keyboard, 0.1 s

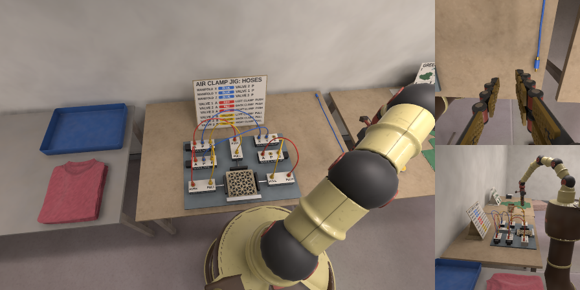R 671 918 491, 0 99 -10, 98 2 18, 28. Base. Camera 1108, 0 86 51, 100 0 0

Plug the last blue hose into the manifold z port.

> d22 f16 e2
